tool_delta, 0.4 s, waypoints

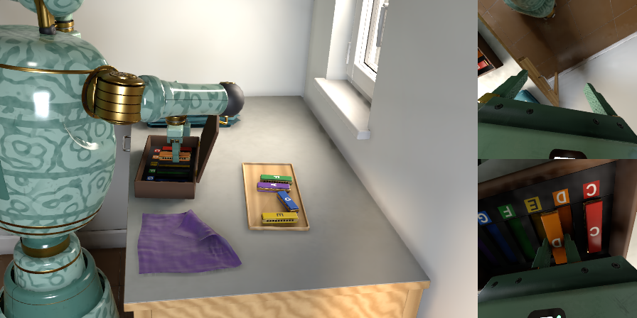R -165 812 1547, 0 100 1, -2 -1 100, 26. L -536 583 1709, 0 100 0, -82 0 57, 110. Base. Camera 1617, 2 47 88, 100 -4 0

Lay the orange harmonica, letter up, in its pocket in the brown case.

R500498506500500500515 L499500501 B500500500
